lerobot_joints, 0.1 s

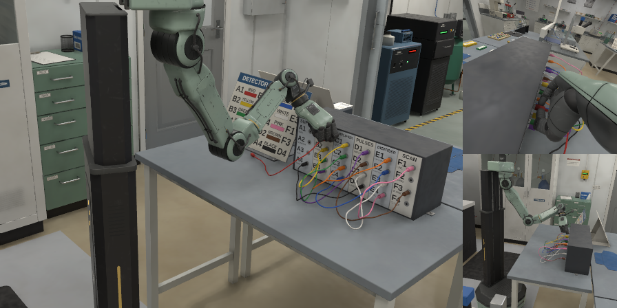R joints -30 27 97 -43 -106 90, 668 177 171, 35 12 -93, 31 -95 0, 0, tips 20 42 128, 24 67 131, 8 54 75, -14 52 68. Torso joints 708. Base. Camera -266 -1411 831, 32 87 -37, 95 -32 4
{"j1.pos": -30.1, "j2.pos": 27.1, "j3.pos": 96.7, "j4.pos": -42.6, "j5.pos": -105.9, "j6.pos": 90.5, "grip.pos": 0, "thumb_x.pos": 19.5, "thumb_y.pos": 42.1, "thumb_z.pos": 128.1, "index_x.pos": 24.4, "index_y.pos": 67.3, "index_z.pos": 131.3, "middle_x.pos": 8.3, "middle_y.pos": 53.8, "middle_z.pos": 75.4, "ring_x.pos": -14.2, "ring_y.pos": 52.1, "ring_z.pos": 67.8, "t1.pos": 708.1, "forward.pos": 0.0, "left.pos": 0.0, "turn_left.pos": 0.0}

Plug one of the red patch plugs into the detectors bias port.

{"j1.pos": -30.1, "j2.pos": 27.9, "j3.pos": 95.2, "j4.pos": -42.4, "j5.pos": -105.4, "j6.pos": 90.7, "grip.pos": 0, "thumb_x.pos": 24.7, "thumb_y.pos": 57.9, "thumb_z.pos": 120.4, "index_x.pos": 28.2, "index_y.pos": 51.7, "index_z.pos": 121.7, "middle_x.pos": 8.3, "middle_y.pos": 53.8, "middle_z.pos": 75.3, "ring_x.pos": -14.3, "ring_y.pos": 52.1, "ring_z.pos": 67.8, "t1.pos": 708.1, "forward.pos": 0.0, "left.pos": 0.0, "turn_left.pos": 0.0}
